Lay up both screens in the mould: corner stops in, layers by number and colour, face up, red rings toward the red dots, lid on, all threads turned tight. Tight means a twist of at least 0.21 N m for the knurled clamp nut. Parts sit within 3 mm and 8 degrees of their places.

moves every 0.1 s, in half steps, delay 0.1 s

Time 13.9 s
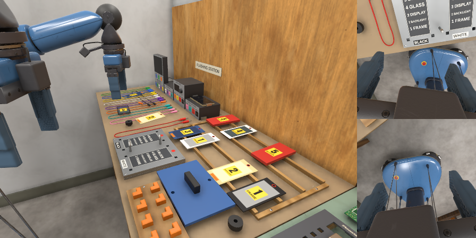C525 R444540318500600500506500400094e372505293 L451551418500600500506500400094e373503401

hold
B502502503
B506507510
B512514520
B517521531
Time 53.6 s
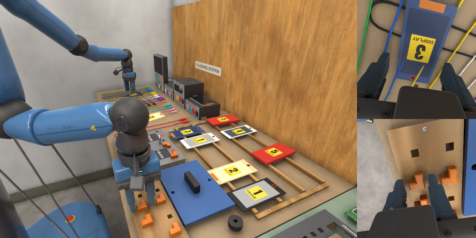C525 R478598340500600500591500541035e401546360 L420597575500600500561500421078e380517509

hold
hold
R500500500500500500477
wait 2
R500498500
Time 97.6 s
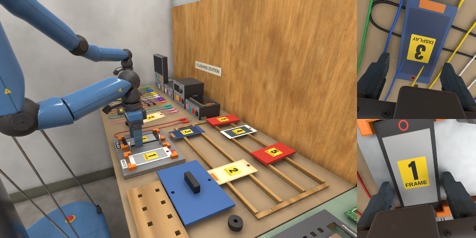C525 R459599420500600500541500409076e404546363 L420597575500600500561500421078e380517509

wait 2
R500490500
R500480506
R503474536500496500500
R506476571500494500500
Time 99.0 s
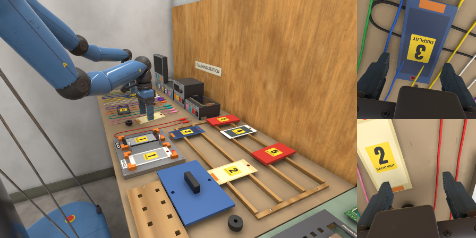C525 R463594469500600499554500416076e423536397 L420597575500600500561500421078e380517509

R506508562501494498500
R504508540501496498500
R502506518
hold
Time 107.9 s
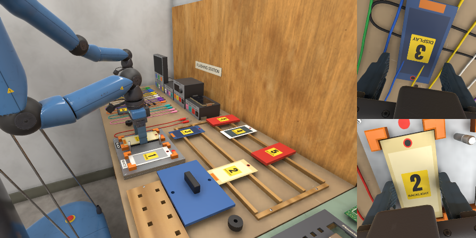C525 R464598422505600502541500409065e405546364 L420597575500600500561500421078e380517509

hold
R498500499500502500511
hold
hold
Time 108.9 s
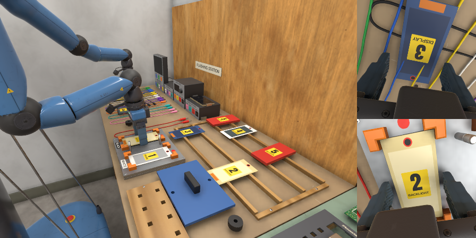C525 R464599422505600502540500408076e405546363 L420597575500600500561500421078e380517509

R503476499
R514454492
R531438482
R558448463499500502500
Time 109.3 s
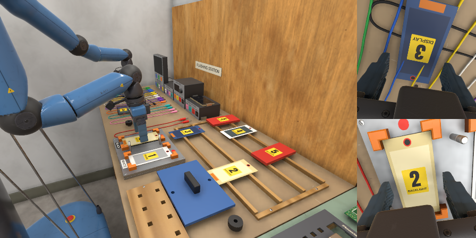C525 R465593421505600503540500408076e406546364 L420597575500600500561500421078e380517509

R583472447
R596492441499500502500
R597504439497500501500
R597508439497500501500
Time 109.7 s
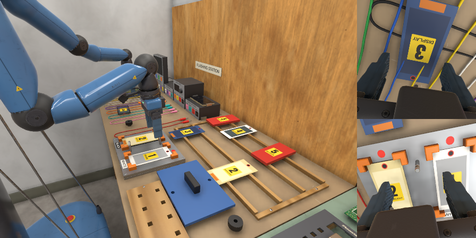C525 R481586411504600503540501408076e414545368 L420597575500600500561500421078e380517509

R597508439
R597508439497500501500
R597510439
R599510440499500502500
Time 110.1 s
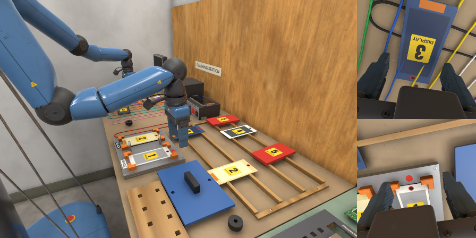C525 R500587399503600502540500408076e427542370 L420597575500600500561500421078e380517509

R599508440
R597508439498500499500
R594510440
R583512449497500501500
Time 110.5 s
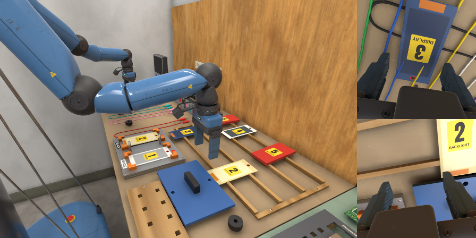C525 R524589384501600501540501409076e445535369 L420597575500600500561500421078e380517509

R568514458
R548516472
R528516483
R512512492
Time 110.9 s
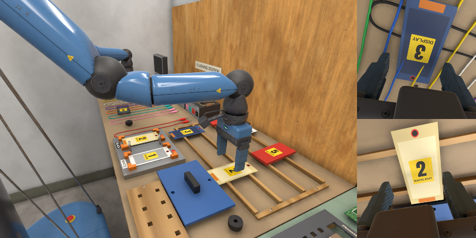C525 R539593375500600500540500409076e461524366 L420597575500600500561500421078e380517509

hold
hold
hold
R500512500
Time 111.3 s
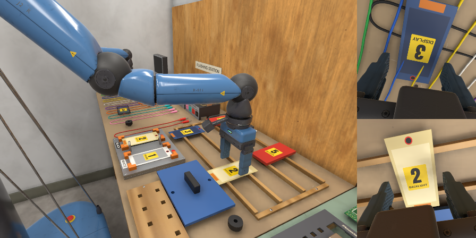C525 R541594374500600500540500409076e462523366 L420597575500600500561500421078e380517509

R500524500
R498526499
R498522499
R500512500
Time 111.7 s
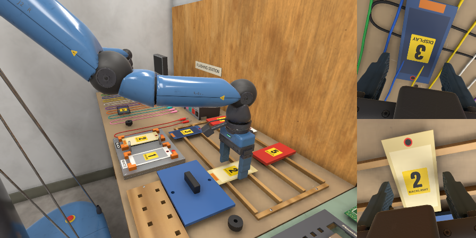C525 R541598374500600500540500409076e463522366 L420597575500600500561500421078e380517509

R500502500
hold
R498500499500500500484
hold
hold
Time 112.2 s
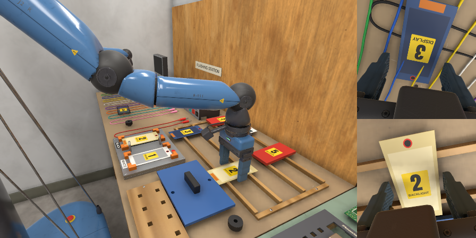C525 R541600374500600500540500409076e463522366 L420597575500600500561500421078e380517509

hold
hold
hold
R500492500
R497480501
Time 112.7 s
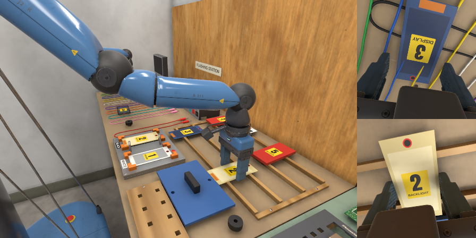C525 R541600374500600500540500409065e463522366 L420597575500600500561500421078e380517509

R481458505
R458442514
R424454524
R397474533
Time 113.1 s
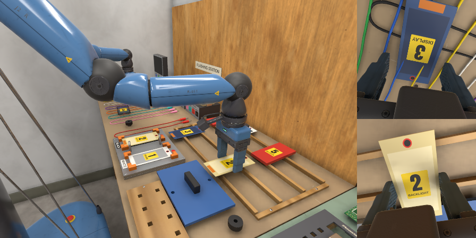C525 R537592375501600500540500409065e457528366 L420597575500600500561500421078e380517509

R385492534
R384504534
R383510536
R385510536
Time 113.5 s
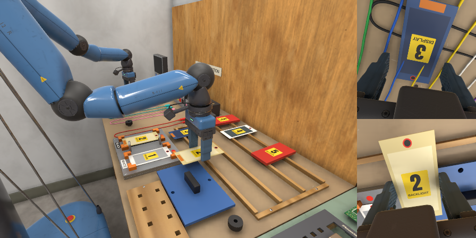C525 R516588382501600500540499409065e435540367 L420597575500600499561500421078e380517509

R385510536
R388510533
R408510526
R432514520
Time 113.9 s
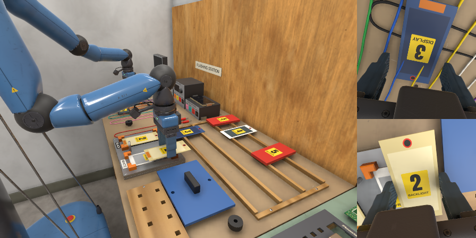C525 R491590389501600499540499409065e413546364 L420597575500600500561500421078e380517509

R454518514
R470518510
R485510505
hold
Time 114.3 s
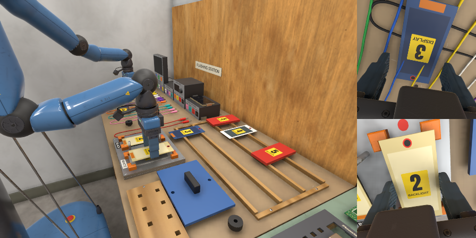C525 R477594393500600500540499409065e404546361 L420597575500600500561500421078e380517509

hold
hold
R500508500
R500516500
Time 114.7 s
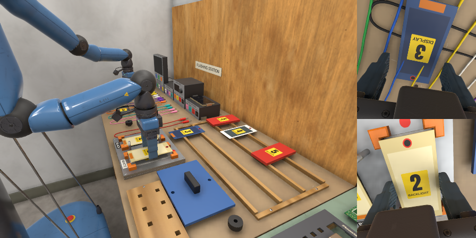C525 R476595394500600500540500409065e404546361 L420597575500600500561500421078e380517509

R501518498
R501516498
hold
hold
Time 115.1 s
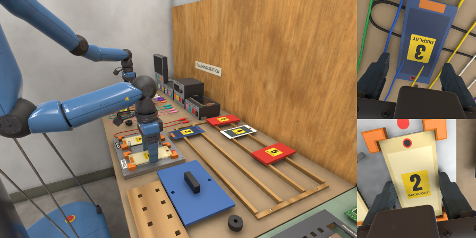C525 R476598394500600500540500409065e404546361 L420597575500600500561500421078e380517509

R500500500
hold
R500500500500500500511
hold
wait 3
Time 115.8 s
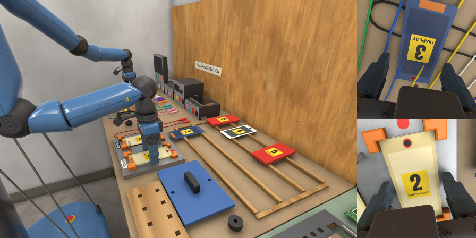C525 R476599394500600500540500409076e404546361 L420597575500600500561500421078e380517509

hold
R498490499
R499476502
R508450512
R520434525
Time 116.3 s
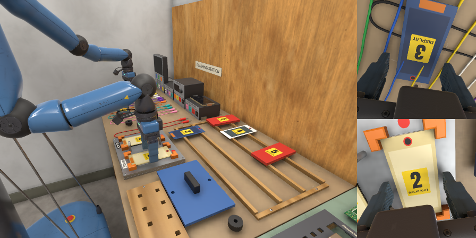C525 R476596394500600500540500409076e404546361 L420597575500600500561500421078e380517509

R541450555
R560478582
R567500591
R568514594502498501500
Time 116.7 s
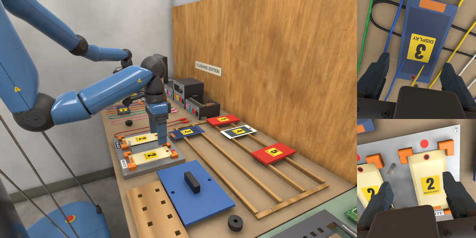C525 R485586405500600500540499409076e416545368 L420597575500600500561500421078e380517509

R568518594
R565518590
R558520581
R550520569
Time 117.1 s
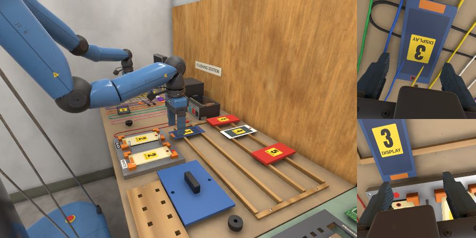C525 R500590426499600500541500409076e434538382 L420597575500600500561500421078e380517509

R537518549
R522516530
R510510513
hold
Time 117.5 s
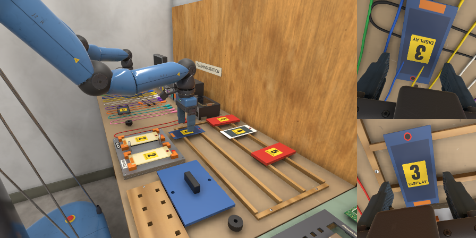C525 R508594437499600500541500409076e444530391 L420597575500600500561500421078e380517509

hold
hold
R501512498
R501524496
